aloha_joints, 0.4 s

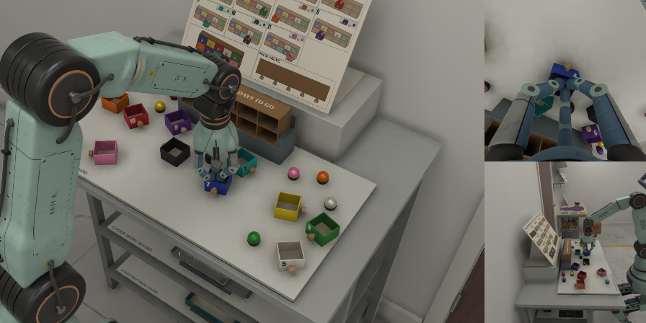R joints 4 -2 111 1 56 -107, 403 -24 851, 1 0 -100, -22 98 0, 4, tips 0 -10 147, 8 6 146, -9 5 146. Torso joints 60. Base. Camera -250 -589 1732, 57 43 -70, 63 -78 3
[0.066, -0.032, 1.944, 0.021, 0.983, -1.868, 0.03, 0.000, -0.010, 0.147, 0.008, 0.006, 0.146, -0.009, 0.005, 0.146, 0.060, 0.000, 0.000, 0.000]

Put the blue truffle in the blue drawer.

[0.078, -0.023, 1.931, 0.024, 0.986, -1.882, 0.03, 0.000, -0.010, 0.147, 0.008, 0.005, 0.147, -0.009, 0.004, 0.146, 0.060, 0.000, 0.000, 0.000]
